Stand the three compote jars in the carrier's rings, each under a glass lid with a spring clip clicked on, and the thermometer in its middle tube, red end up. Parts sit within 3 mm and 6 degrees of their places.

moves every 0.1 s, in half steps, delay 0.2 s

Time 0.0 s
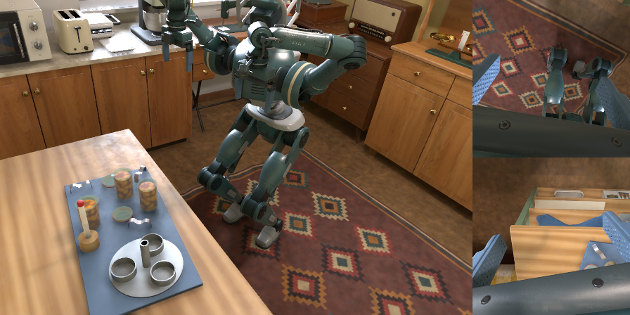C536 R452631566500600500576500435110e437589638 L518634510499600500424499565110e591592525

hold
R500496500 L500496500
R500484500e500484500 L500484500e500484500
R500466500e500466500 L500466500e500466500
R500452500e500454500 L500452500e500454500
R500446500e502454500 L500446500e498452502
R500448500e502456500 L500448500e498454502
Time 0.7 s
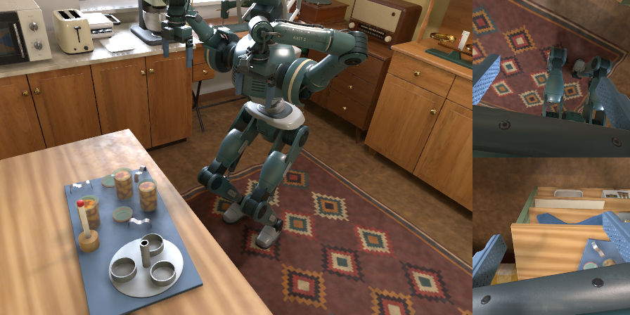C536 R452624566500600500576500435110e437583638 L518627510499600500424499565110e591586525

R500456500e500458500 L500456500e500458500
R500460500e500458500 L500460500e500458500
R500460500e500458500 L500460500e500458500
R500460500e500458500 L500460500e500458500
R500466500e498460500 L500466500e502460498
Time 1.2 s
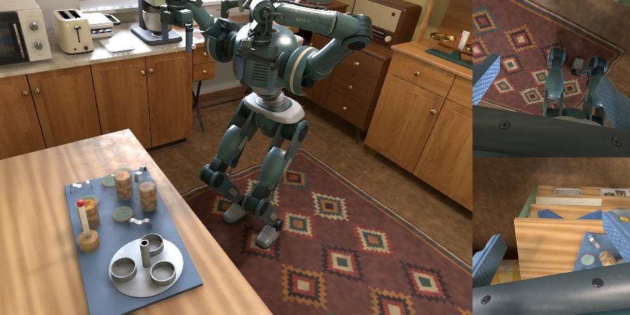C536 R452612566500600500576500435110e437571638 L518615510499600500424499565110e591575525

R500480500e496468502 L500480500e504470496
hold
hold
hold
hold
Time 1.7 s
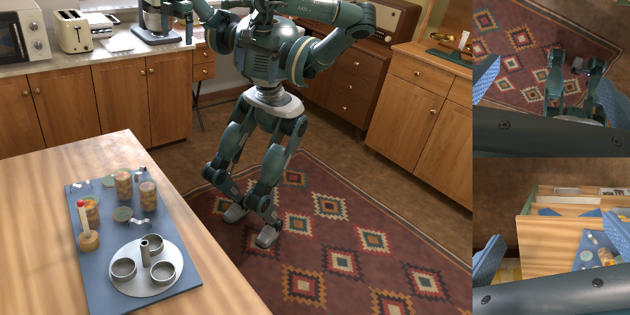C536 R452607566500600500576500435110e437565638 L518611510499600500424499565110e591569525

hold
B501501500
B502503500
B505506499
B508509499
B511512498
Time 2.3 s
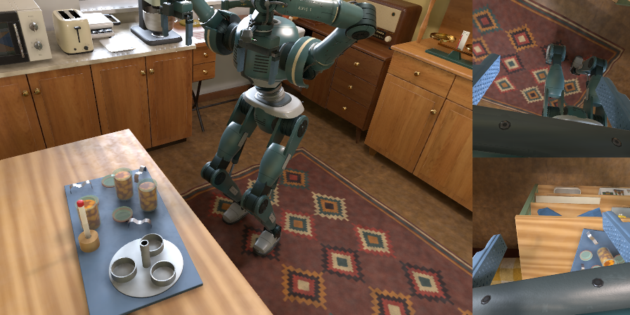C536 R452607564500600500576500435110e437565637 L518610508499600500424499565110e591569523

B513515498
B515518498
B518521498
B520524497
B522527496
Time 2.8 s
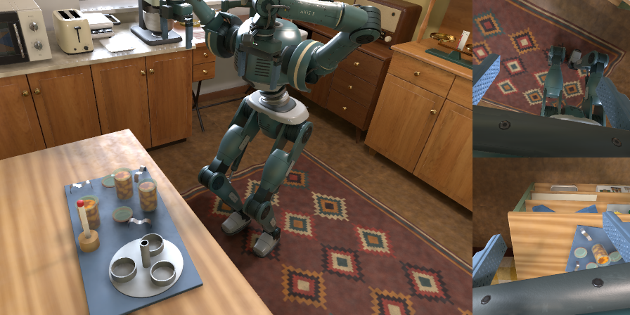C536 R453607554500600500576500435110e439565627 L519610498499600500425499566110e592569512

B524529496
B527531496
B528532496
B530534496
B531536495
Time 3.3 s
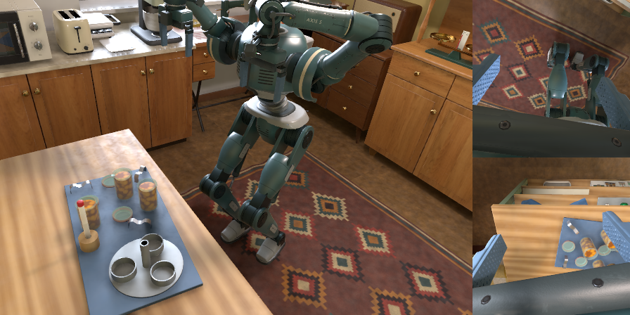C536 R455607535500600500575500433110e442565608 L520610478499600500426499567110e593569491

B532538495
B533539495
B534540495
B534540495
B534541495
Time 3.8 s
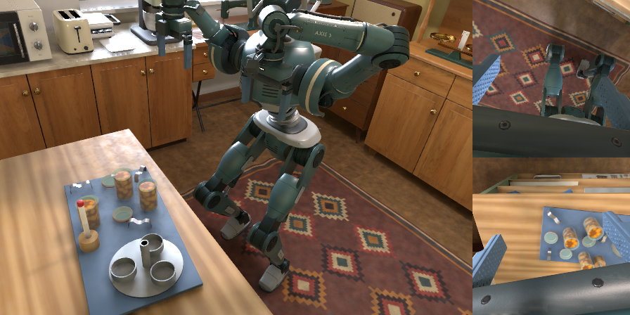C536 R457607511500600500573500432110e445565584 L522610452499600500427499568110e595569464

B534540495
B535540495
B534540495
B534540495
B533539495
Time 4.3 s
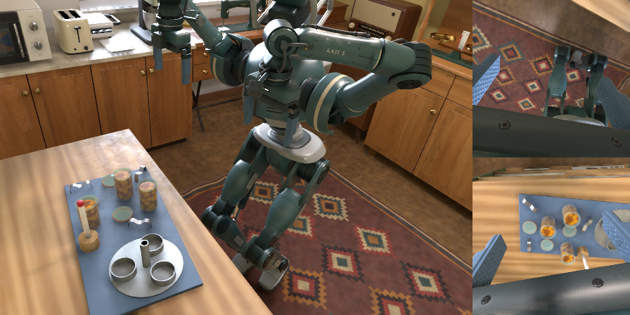C536 R459607484500600500572500431110e449565558 L522610425499600500428499570110e596569435

B532537495
B530536495
B529534495
B528533496
B526531496
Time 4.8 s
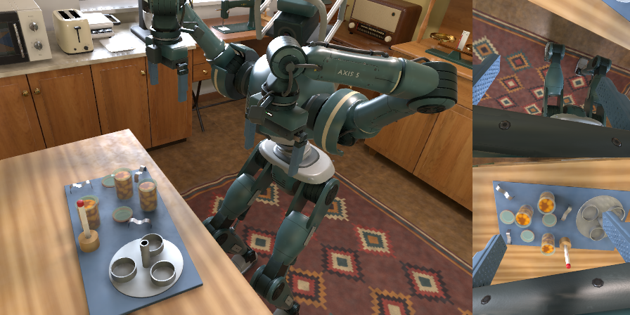C536 R461607460500600500571500429110e452565534 L523610400499600500430499571110e597569409

B525529496
B523526497
B520523497
B517521497
B515518498
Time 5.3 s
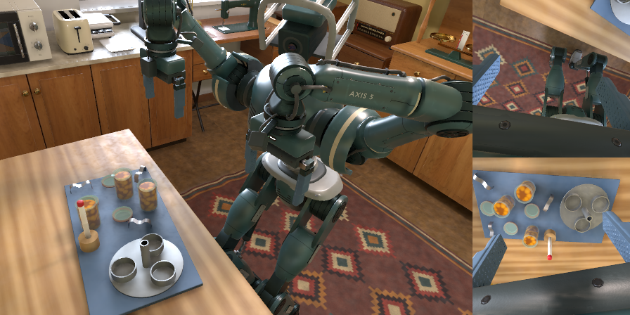C536 R461607442500600500570500429110e453565516 L523611380499600500430499572110e596569389

B513515498
B511512498
B508509499
B505506500
hold
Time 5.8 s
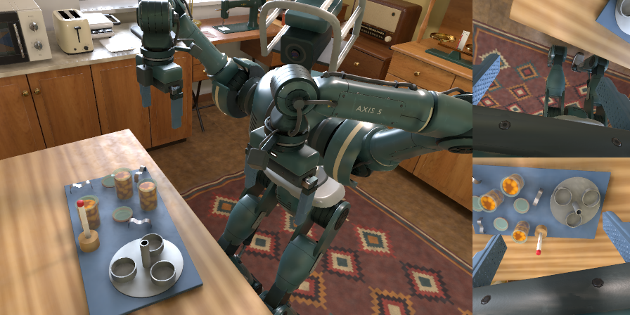C536 R461607433500600500569500428110e454565507 L522610371499600500431499572110e596569379

hold
hold
R491516509500506500469
R480534518498512500500
R465554532498518500500
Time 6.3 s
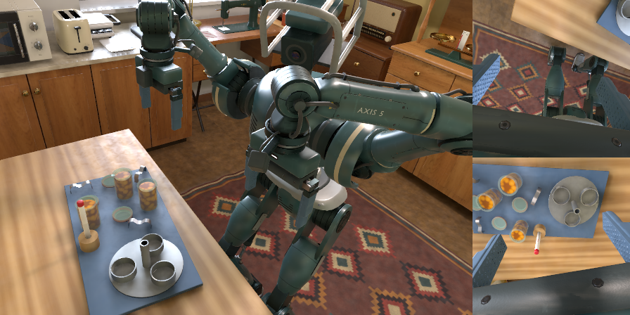C536 R461608433500600500568500427106e453565507 L523610370499600500431499572110e596569378

R454570543500522500500e471524549
R449580548500526500500e471528551
R447582548500528500500e473532551
R447584548500528500500
R447584550500528500500e463554548
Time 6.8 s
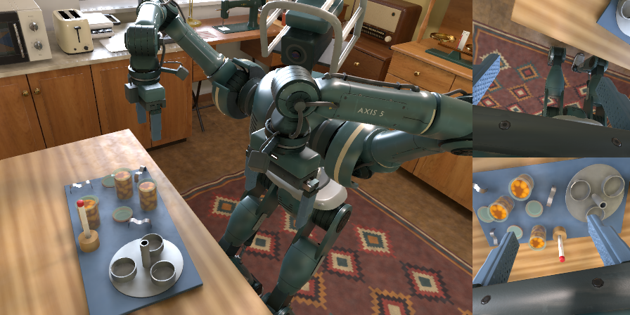C536 R450626443500600500552500415079e446572519 L523610370499600500431499572110e596569378

R449582550500528500500e463562548
R447584550500528500500e465570548
R447584548500528500500e473568547
R447584550500528500500e477572547
R449582550500528500500e481574546
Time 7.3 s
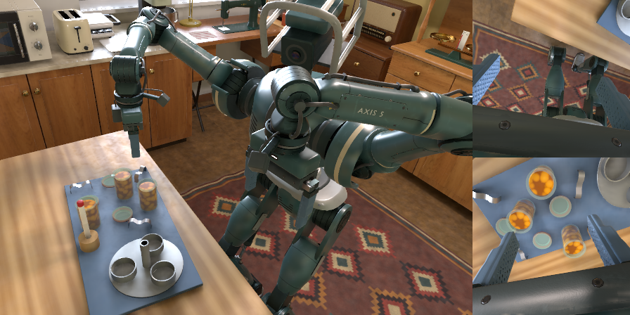C536 R436649456500600499529499404079e437588532 L523610370499600500431499572110e596569378

R449582550500528500500e486572544
R449580548502528500500e494558539
R456572541500524502500e497554530
R471558527500518502500
R485540514500512500500
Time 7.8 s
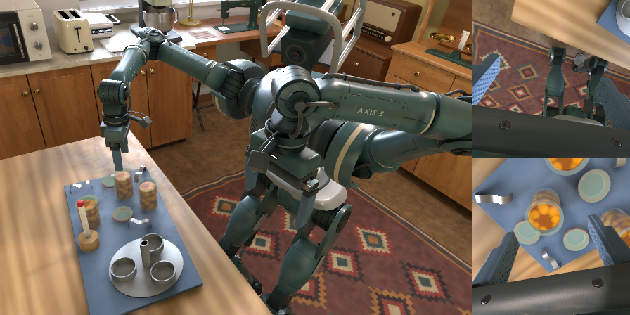C536 R423670469500600500504500400079e434606543 L523610370499600500431499572110e596569378

R494522505
R500508500500502500500
hold
R500498500
R500500500
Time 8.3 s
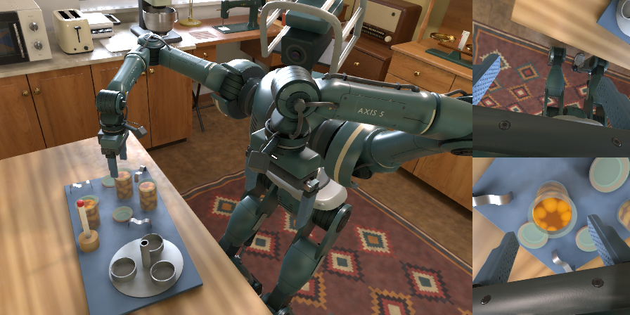C536 R421676470500600500498500400079e434609544 L523610370499600500431499572110e596569378

R506514497
R510530495
R510544495
R504548498
R502542500
R500528500
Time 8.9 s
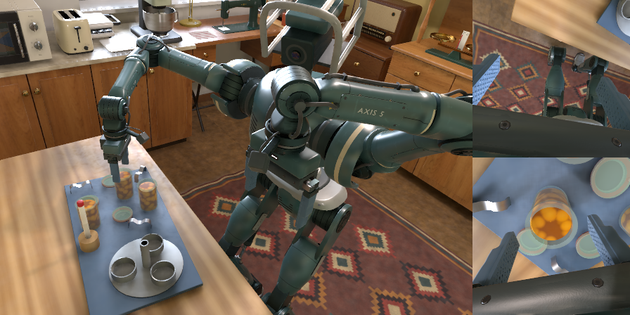C536 R423682470500600500499500400079e433611542 L523610370499600500431499572110e596569378

R500514500
hold
hold
R500498500500500500472
hold
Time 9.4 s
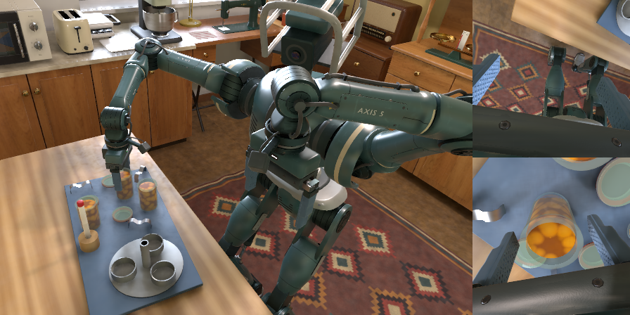C536 R423688470500600500499500400079e432612542 L523610370499600500431499572110e596569378

hold
hold
hold
hold
R500498500
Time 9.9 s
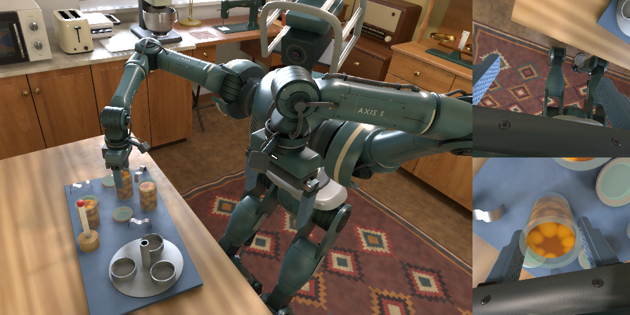C536 R423687470500600500499500400058e432612542 L523610370499600500431499572110e596569378

R500482500500500500490
R500458500
R500428500
R502408498
R503402488
R507412475
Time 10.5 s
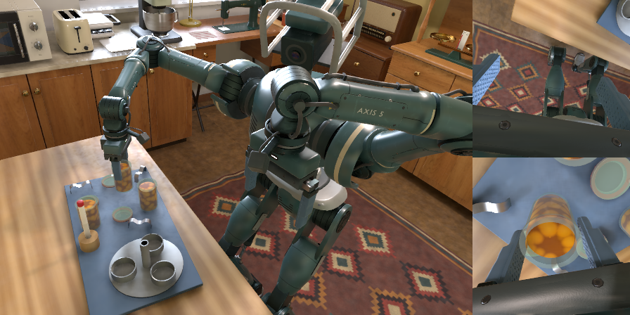C536 R423674470500600500499500400058e434609544 L522610370499600500431499572110e596569378

R513436452500506500500
R519464430500512500500
R523494411500514500500e487466413
R524514401500514500500
R526520399500512500500
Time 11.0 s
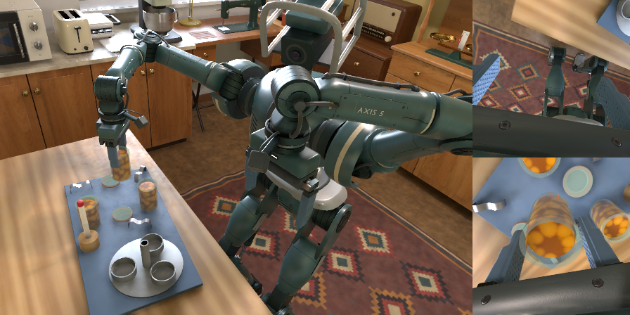C536 R426661455500600500492500400058e432601530 L522610370499600500431499572110e596569378

R526522399498512500500
R526522399498514500500
R526524399498514500500
R526524399500514500500e517504396
R526522399500512500500e524508399
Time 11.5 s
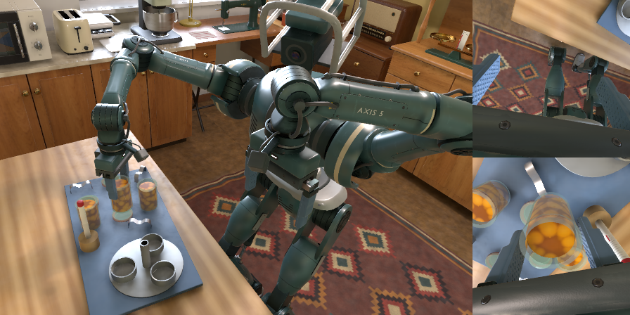C536 R433667429500600500480500402058e431600503 L522610370499600500431499572110e596569378

R526522399500512502500e530514398
R524522403498514500500e534518404
R523520411498512500500e537520414
R518520426498510500500
R511522453500508500500
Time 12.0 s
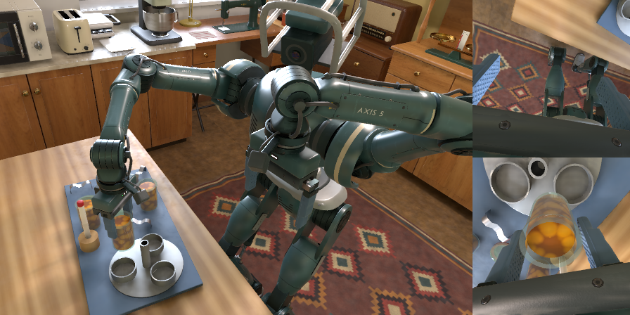C536 R440673403500600500469500405058e440604477 L523610370499600500431499572110e596569378

R504524477500506500500
R499516492
hold
hold
hold
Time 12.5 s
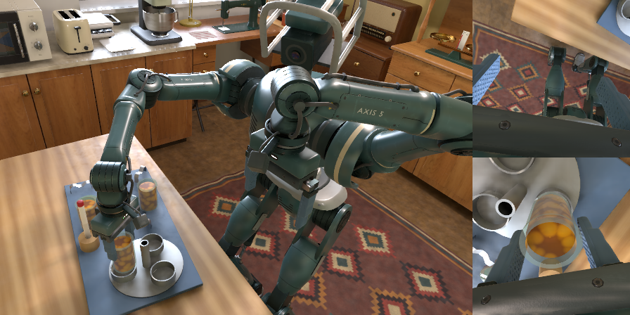C536 R442678396500600500465500407058e443608470 L523610370499600500431499572110e596569378

R494506503
R490514503
R490522503
R496524500
R500528500
R502530500
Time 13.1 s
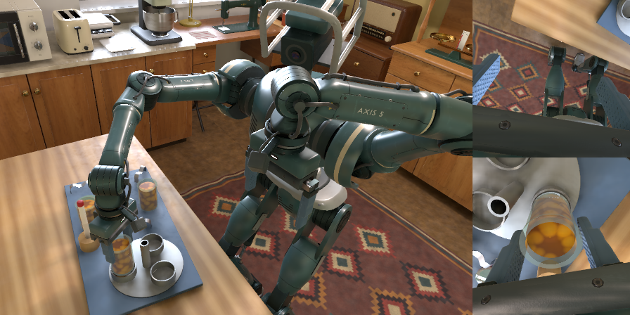C536 R440682397500600500465500406058e443610470 L522610370499600500431499572110e596569378

R500518500
hold
hold
hold
R500502500500500500510
hold
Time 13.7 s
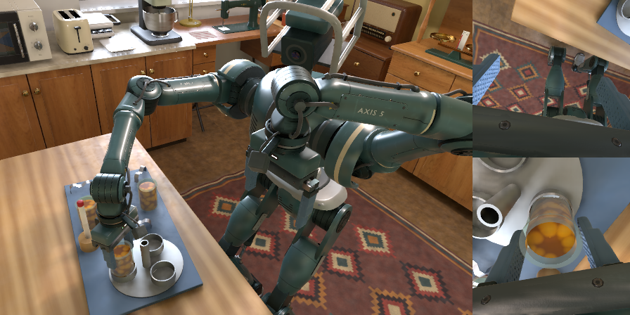C536 R440686397500600500465500406058e443612469 L523610370499600500431499572110e596569378

hold
hold
R500488502
R500468502
R496442504
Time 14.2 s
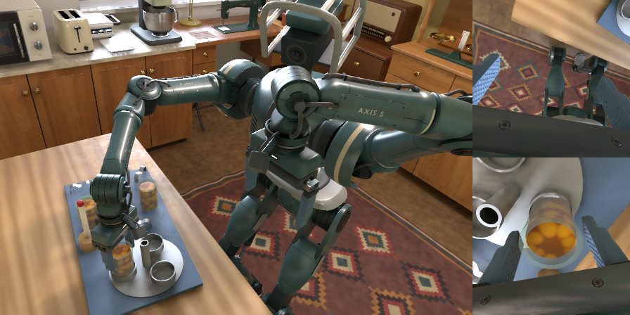C536 R440686397500600500465500406068e443612470 L523610370499600500431499572110e596569378

R491418511
R477410529500500500511
R459418551
R445438568
R436454577
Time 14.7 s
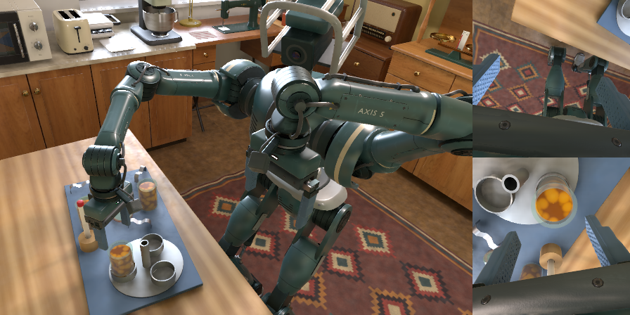C536 R436667403500600500465500406079e440603477 L523610370499600500431499572110e596569378

R430466582e476478577
R430470582
R432476582
R434484581
R439506571
